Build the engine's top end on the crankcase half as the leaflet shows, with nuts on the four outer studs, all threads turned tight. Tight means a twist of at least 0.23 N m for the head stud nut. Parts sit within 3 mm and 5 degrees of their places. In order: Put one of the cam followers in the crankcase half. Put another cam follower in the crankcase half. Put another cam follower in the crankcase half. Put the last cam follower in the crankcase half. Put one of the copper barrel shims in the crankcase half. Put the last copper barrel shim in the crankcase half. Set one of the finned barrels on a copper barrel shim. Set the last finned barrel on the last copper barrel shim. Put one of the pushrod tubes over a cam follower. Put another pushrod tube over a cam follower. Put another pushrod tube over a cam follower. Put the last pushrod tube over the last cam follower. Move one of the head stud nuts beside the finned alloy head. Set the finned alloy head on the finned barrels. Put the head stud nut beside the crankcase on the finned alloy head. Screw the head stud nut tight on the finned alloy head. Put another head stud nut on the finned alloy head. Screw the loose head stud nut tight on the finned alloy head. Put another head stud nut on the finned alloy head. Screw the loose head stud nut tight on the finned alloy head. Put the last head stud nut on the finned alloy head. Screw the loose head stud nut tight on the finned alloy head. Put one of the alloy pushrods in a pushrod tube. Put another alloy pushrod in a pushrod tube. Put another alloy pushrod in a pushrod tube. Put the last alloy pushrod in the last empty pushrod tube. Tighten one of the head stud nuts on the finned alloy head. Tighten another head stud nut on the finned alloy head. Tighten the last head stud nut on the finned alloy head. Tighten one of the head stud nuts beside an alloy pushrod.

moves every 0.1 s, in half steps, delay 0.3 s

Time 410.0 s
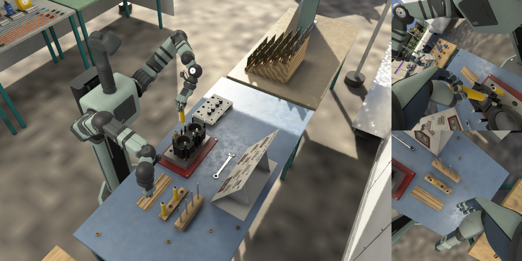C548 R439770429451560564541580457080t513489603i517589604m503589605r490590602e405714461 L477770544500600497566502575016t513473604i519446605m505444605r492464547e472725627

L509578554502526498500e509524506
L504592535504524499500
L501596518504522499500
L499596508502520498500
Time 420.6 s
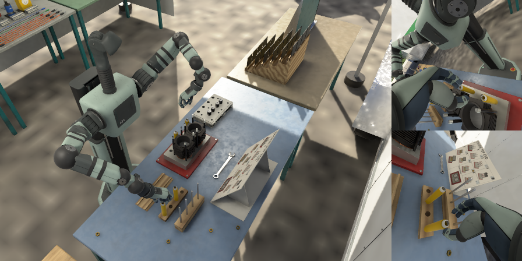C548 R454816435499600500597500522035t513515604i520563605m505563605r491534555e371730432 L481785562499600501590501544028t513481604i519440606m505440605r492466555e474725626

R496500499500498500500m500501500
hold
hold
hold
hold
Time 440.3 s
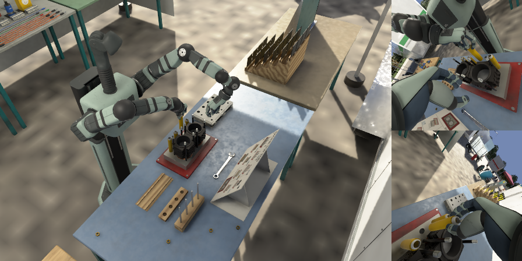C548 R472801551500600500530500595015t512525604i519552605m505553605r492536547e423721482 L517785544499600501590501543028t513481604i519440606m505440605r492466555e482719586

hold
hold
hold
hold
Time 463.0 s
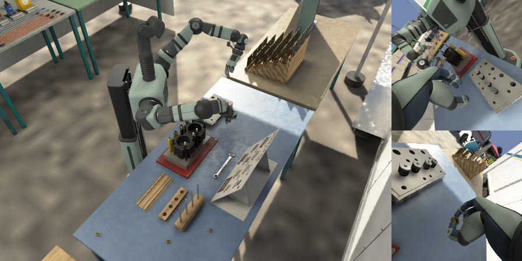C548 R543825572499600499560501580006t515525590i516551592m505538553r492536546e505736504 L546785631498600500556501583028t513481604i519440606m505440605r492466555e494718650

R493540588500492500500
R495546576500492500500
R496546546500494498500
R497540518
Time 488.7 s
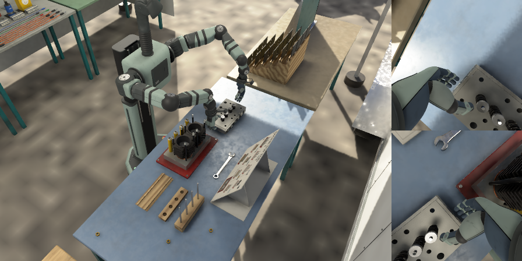C548 R526838577543567561463575445058t512504605i518575605m503575605r489575603e463759537 L561838626456567440459425447058t513496604i518426605m503426605r489425602e532749682

R501524506500500498500 L491524494498500500500
R504510511502500498500 L488510490496500501500
R508506515505500497500 L486506486495500503500i500499500
R511506518505500497500m500502500 L487506484m500498500
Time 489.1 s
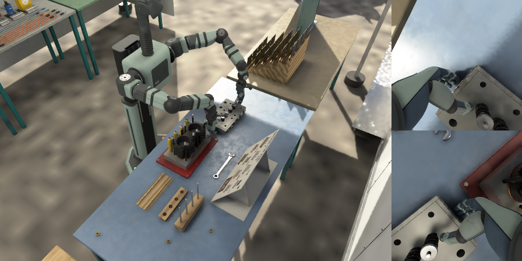C548 R526846578543567561463575445057t512504605i518574605m503573605r489575603e464763538 L561846625456566440460425447057t513496604i518426605m503426605r489425602e533753680

R510506516m500503500 L487504484497500504500m500497500
Rt502496500 Lt501504501m500497500
Ri500501500m500503501 Li500499500
Rt502494500 Lt502507500
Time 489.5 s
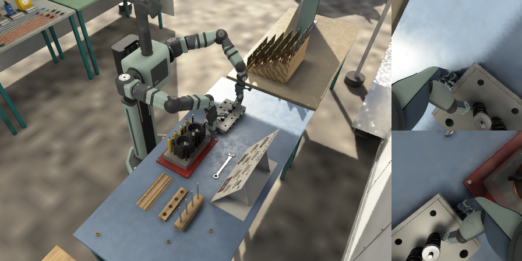C548 R528846579544566562463576446053t511508604i518574605m503573605r489575603e465764540 L559846623456565438460424448053t512492604i518426605m503427605r489425602e533753680

R506506513505498497500t502499500m500501501 Lt502502500m500499500r500501500
R508504515507498495500t502503500i500499500r500496500 L488506486495502505500t502498500r500505500
R509504518509500493500t502504500i500499500r500493500 L487504484491502507500t501497500r500508500
R511502518512500492500t501504500i500499500r500497500 L487504484489502506500t501497500r500501500
R511502520512500492500t501504500r500501500 L487502482490502509500t501497500
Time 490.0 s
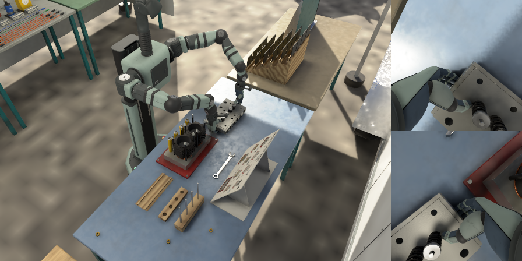C548 R528846580544565562464576446053t511509604i518575605m503574605r489575603e465764539 L559846623456565438461424449052t511490604i518425605m504426605r489425602e533754680

R509502518512500492500 Lt501497500i500501500r501500500
R509502518509498493500t501508499i500492500m501496499 L487504484493502505500t501492499i500508500m500504500
Rt502519496i500484500m501492499r501497500 Lt502481496i500515500m500508500r500504500
Rt503527492i500478499m501489499r501496500 Lt503473491i500521499m500511499r500505500
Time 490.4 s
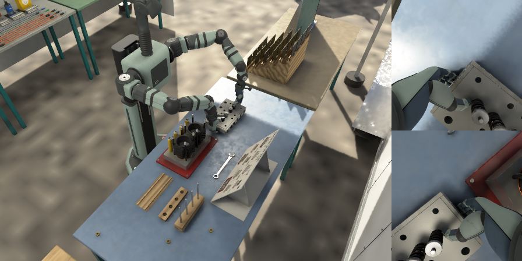C548 R528845580546562564466579449048t512515604i518577605m503575605r489577602e464765538 L559845622453561436463421451049t512486604i518423605m503424605r489423602e533754680

Rr500496500 Lm500511499
Rr500496500 Lr500505500
R508502515
R508494515507500493500r500495500 L488496486493500505500
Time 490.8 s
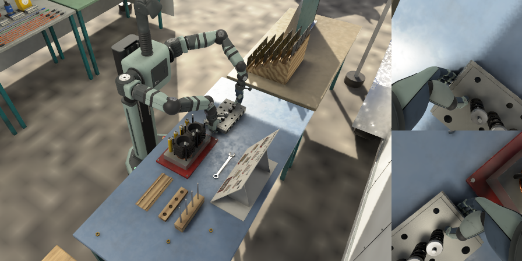C548 R529845581545561565466579449043t513520604i518576605m503574605r490577602e464765538 L559846622453561436463421452043t513480604i518424605m503425605r489423602e533754681

R506486515509500493500 L488486486491500507500
R506476513510498491500 L490476486488502508500
R504468513510498489500 L488468488489502506500t502481494i499522499m500513499r500506501
R502460512510500489500r500495500 L488460488489500504500
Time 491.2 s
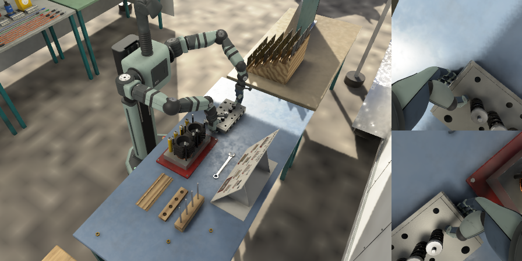C548 R529845580546560566466580451042t513521603i518576605m503575605r489577602e463765536 L559845622453559435464420453042t513478603i518423605m503425605r489422602e533754682

R498454514510500491500 L488454488489502504500t502483494i499522499m500513499r500506501
R500454514510498491500 L488456488489502502500r501505500
R504460513508498491500e497498495 L490462488491502503500
R506470513 L492472487493502503500r500505500
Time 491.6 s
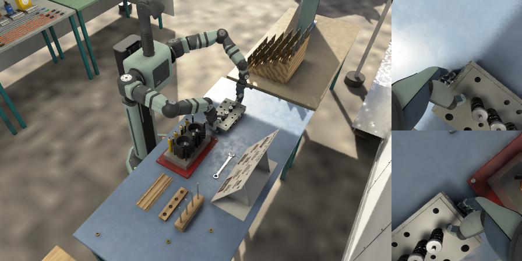C548 R529842580548555568469584455040t513525603i518578605m503577605r489579602e460764531 L559842623450553432468415457039t513474602i518422605m503423605r489421602e532753685

R506478513505500497500 L494480485
hold
hold
R502460514 L488462486
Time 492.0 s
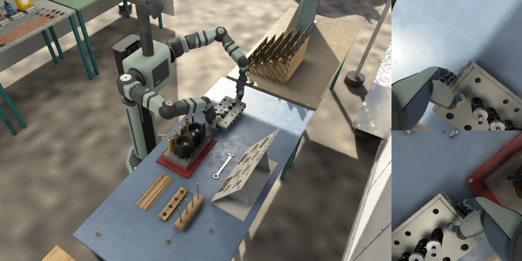C548 R528838580549552570471586457039t513526603i518578605m503577605r489580602e458764530 L559838623449550430470414460038t512473602i517422605m503422605r489420602e531752686

R504438515 L488440486
R504420515505500497500 L490422486
R504412515 L490416486498502502500
R504410515 L490414486
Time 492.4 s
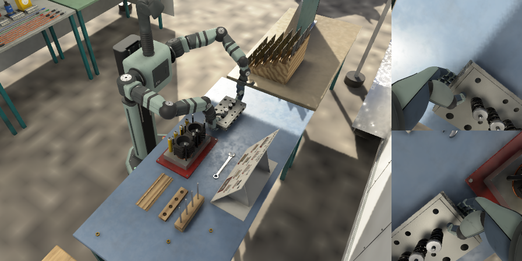C548 R528835580549552570471586457038t513527602i518578605m504578605r489580602e458761529 L559835623449550430470414460038t512472602i517422605m503422605r489420602e531750687

R504410515505498497500 L490414486498502502500
R504410515 L488414486
R504410515 L488414486
R504410515504498499500 L488414486498502502500
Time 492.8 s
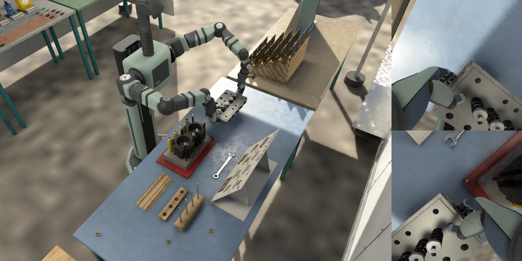C548 R528821580549552570470586458038t513527602i518578605m504578605r489580602e456752529 L559821623449550430470414459038t512472602i517422605m503422605r489420602e529743688

R504410515 L488412486
R500410514t502516494r500494501 L487414484
R494412509 L481416481498502502500
R486418498r500495501e489470502 L470420471
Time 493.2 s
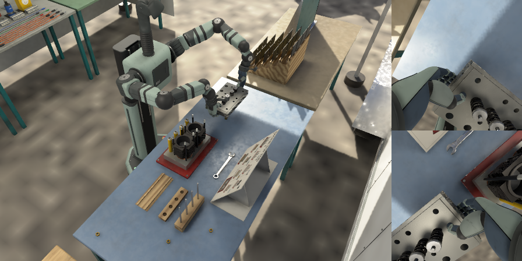C548 R528805580548552571469585458038t513527602i518578605m504578605r489580602e455743530 L559806623448550431471414459038t512472602i517422605m503422605r489419602e526735688

R476428486505498497500e479468494 L460428459
R466444474r500496500e466466484 L450446447
R459458467e460476475 L443462440498500502500
R458470463 L439472439
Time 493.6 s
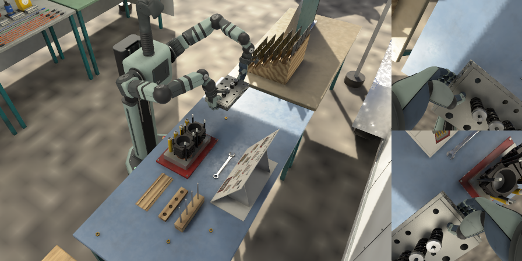C548 R526791578548552571469585458038t513527602i518578605m504578605r489580602e451736528 L557792620448550431472414459038t512472602i518421605m503421605r489419602e524729686

R458478463 L439478439
R458480463 L439480439
R458478463503496496500 L439480439496500499500
R456478462 L439480439
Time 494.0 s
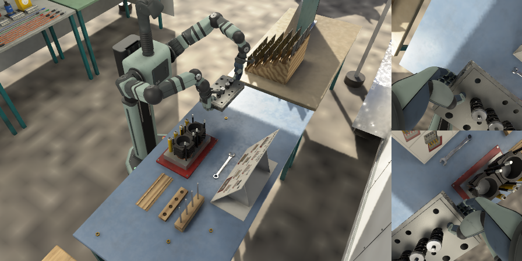C548 R517787567548551571469586459038t512528602i519578605m504578605r490581602e440733521 L548787610448550431472414458038t512472602i518422605m503421605r489419602e524728684

R455480464e452490482 L439480439
R458480463 L439480439
R458478463 L439482439
R458480463t503515494 L439480439
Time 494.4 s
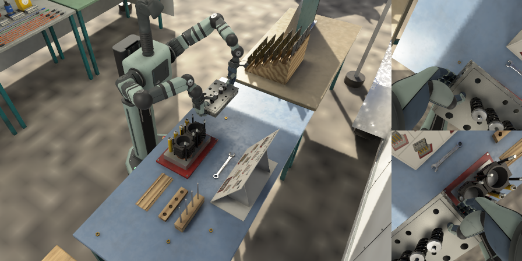C548 R507786556547551572469586459038t512528602i519578605m504578605r490581602e428733515 L537787599449550430473413458038t512472602i518422605m503421605r489419602e525728681

R458480461e455488492 L439480439
R458480463501496496500e456484497 L439480439496500501500
R458480463 L439480439
R458480463e462492498 L441480441
